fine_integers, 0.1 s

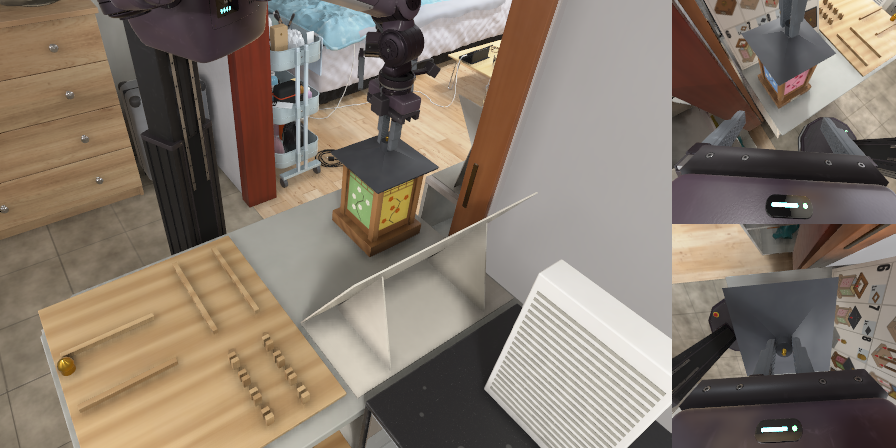R 506 11 247, 0 0 -100, 90 -44 0, 23. L 410 201 267, 29 -58 -76, -90 -44 0, 110. Base. Camera 826 -838 814, -34 66 -67, 87 49 4
50563,1137,24712,-26601,-16660,49,2293,41028,20102,26694,22536,-13989,8260,11000,0,0,0

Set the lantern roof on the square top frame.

50568,1123,24644,-26603,-16661,63,4594,41060,20083,26679,22536,-13989,8254,11000,4,6,1
